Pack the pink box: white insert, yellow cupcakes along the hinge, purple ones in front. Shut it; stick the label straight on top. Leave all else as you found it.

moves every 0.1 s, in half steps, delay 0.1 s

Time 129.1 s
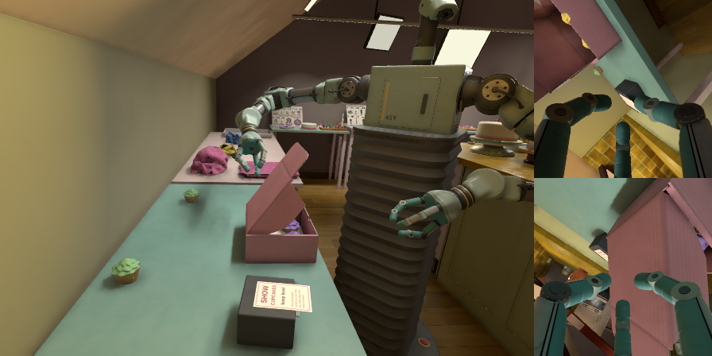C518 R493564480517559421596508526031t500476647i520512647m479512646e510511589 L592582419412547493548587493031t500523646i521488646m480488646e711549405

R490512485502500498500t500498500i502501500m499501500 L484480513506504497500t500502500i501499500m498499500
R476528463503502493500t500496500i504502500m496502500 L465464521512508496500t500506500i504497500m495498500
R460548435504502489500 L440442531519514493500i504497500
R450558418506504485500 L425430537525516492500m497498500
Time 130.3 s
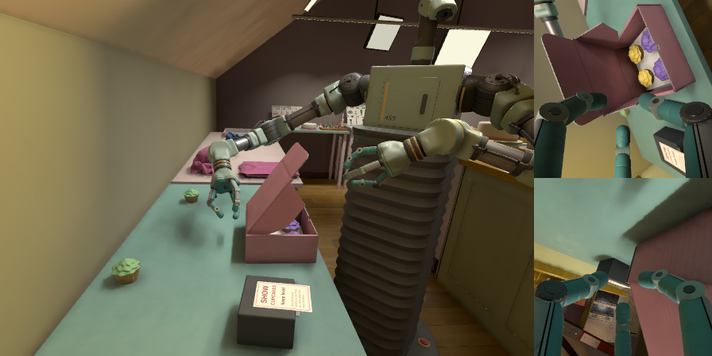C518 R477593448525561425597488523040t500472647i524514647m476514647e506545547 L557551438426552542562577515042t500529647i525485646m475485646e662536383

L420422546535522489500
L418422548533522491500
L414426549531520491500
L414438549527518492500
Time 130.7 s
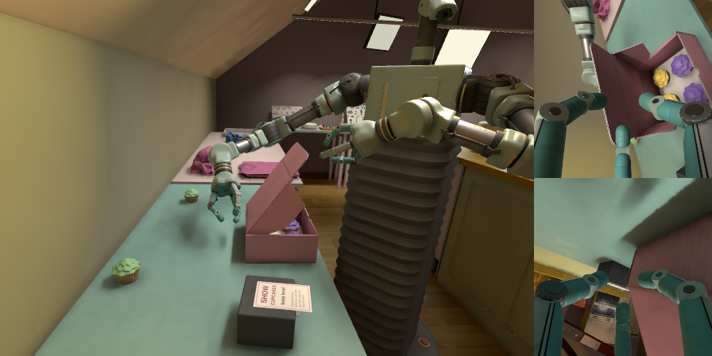C518 R477593448525561425597488522040t500472647i524514647m476514647e506545547 L542537447436546562569569521042t500529647i525485646m475485646e642528383

L424468546521514493500
L443498539514508496500
L469512525
L490508512
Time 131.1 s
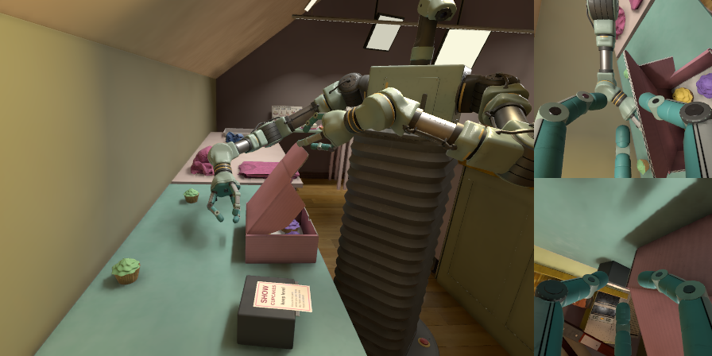C518 R477593448525561425597488522040t500472647i524514647m476514647e506545547 L530534455442542570573564523042t500529647i525485646m475485646e628528389

R506496499 L503500504500500502500
L504498499
hold
L502498500500500500500
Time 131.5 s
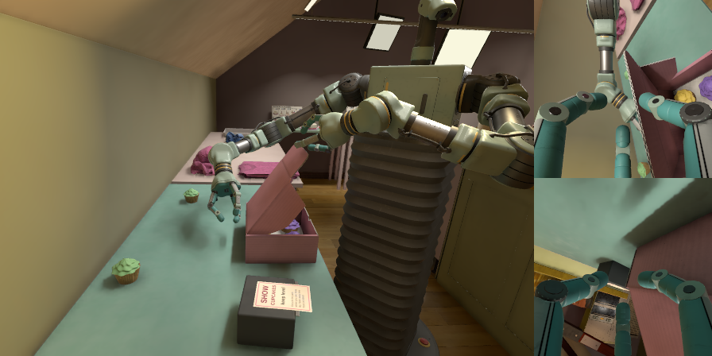C518 R477593448524561425597488522040t500472647i524514647m476514647e506545547 L530535455442541570573565523042t500529647i525485646m475485646e628528389

R504500499 L502500502t500496500i497502500m503502500
R509512493 L497516508501500504500t500495500i496502500m504502500
R514528486 L492534513499500510500t500495500i496502500m504502500
R519540479 L488542516t500495500i496503500m504502500
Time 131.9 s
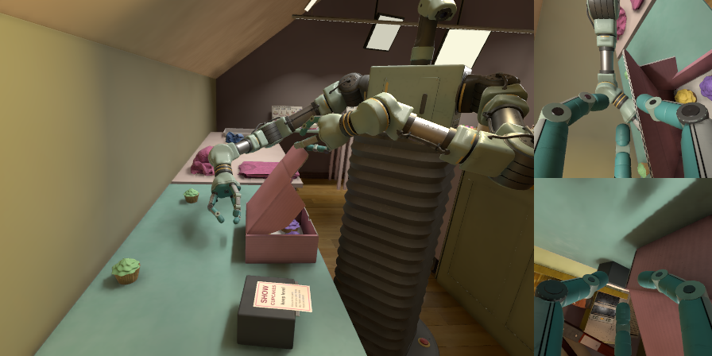C518 R478595447525561425597488522040t500472647i524514647m476514647e507546546 L529538456441540570572566523034t500525646i522487646m478487646e628531390

R521544479 L490538514t500495500i496503500m504503500
R524534482 L494522511t500495500i496503500m504503500
R527522490 L499510506t500495500i496502500m504503500
R519508495 Lt500495500i496502500m504502500
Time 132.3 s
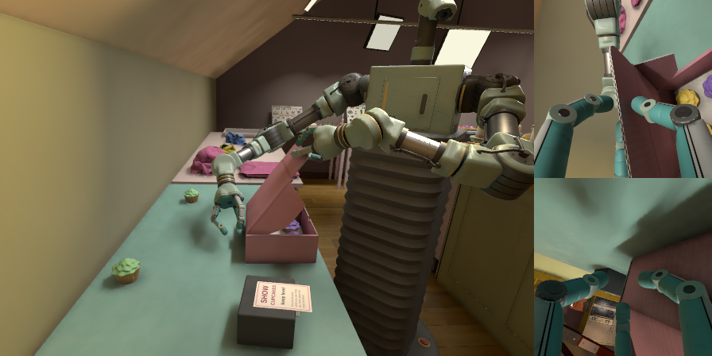C518 R481603443525561425597488522040t500472647i524514647m476514647e509550542 L527543458440539570570568522023t500518647i517490647m483490647e627536393

Lt500495500i496502500m504502500
Lt500495500i496502500m504502500
Lt500495500i496502500m504503500
Lt500500499i496503500m504503500
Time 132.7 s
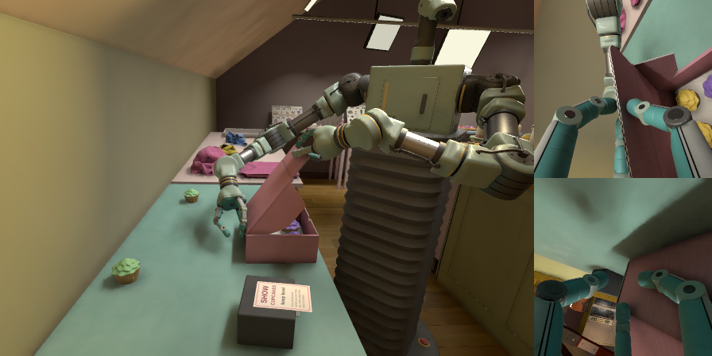C518 R482603443525561425597488522040t500472647i524514647m476514647e509551543 L527543458440539570570568522012t500513647i513493647m487492647e627536393

Lt500501500i496503500m505503500
Li495503500m505503500
Li495502500m505503500
R504496501 Li495503500m505503500
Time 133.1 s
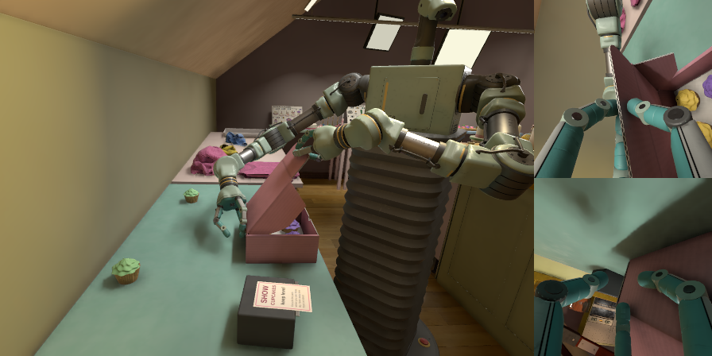C518 R482603443525561425597488522040t500472647i524514647m476514647e509551543 L527543458440539570570568522005t500514647i508496647m492495647e627536393

L506498501499500504500t500495498i495503497m505503497
L512504502492504515500t500488494i488507491m513507491
L518512501486508526500t500486493i484508488m516509488
L525520502481510535500t500485492i483510487m517510487
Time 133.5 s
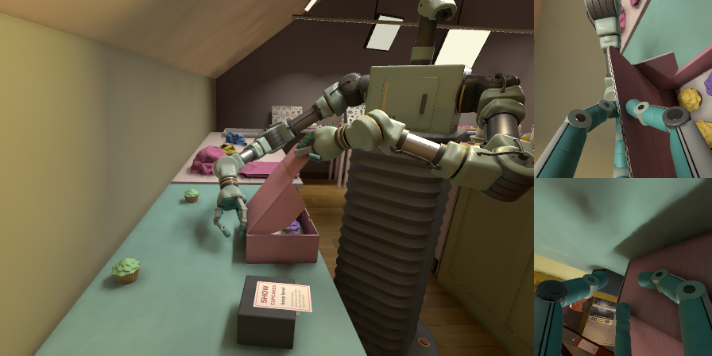C518 R482603443525561425597488522040t500472647i524514647m476514647e509551543 L528544458439537570566573518000t500512646i506497646m494497646e629538393

L529526502479510539500i483510487m517510487
L527530502480510541500t500485492i481511486m519511486
L525534502480508541500t500483490i479513483m522512483
L520538501482506543500t500481489i477514481m524513481
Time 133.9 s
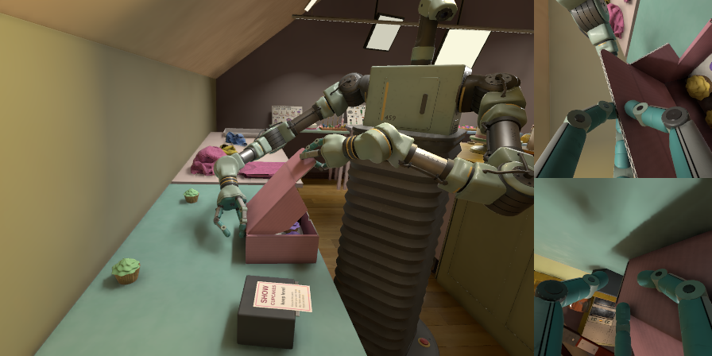C518 R482603443524561425597488522039t500472647i524512647m476514647e509551543 L533548458435530570546589505000t500511645i505496646m494498646e636548396

L518542501482506543500m524513480
Ri500503500 L514544502480506541500
Ri500505500 L510546501480506541500
L504548501480504541500
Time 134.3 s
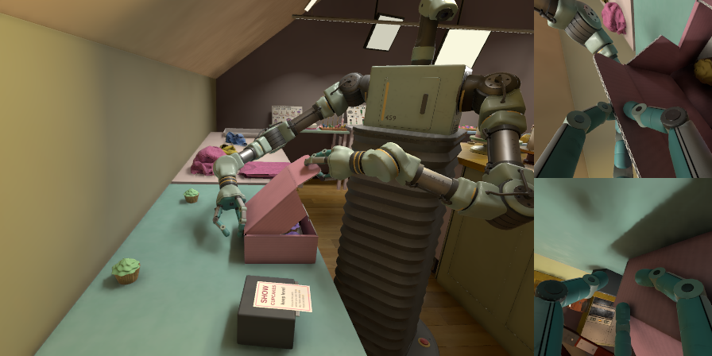C518 R482603443525562425597489523039t500472647i525510646m476513646e509550542 L536554458432520570522597493000t500509645i504494646m495497646e643559403

L500550502480502541500
Ri500508501 L496548501478502542500
Ri500508501 L494546501478502542500
Ri500509501m500502501 L492544501480502541500t500482489
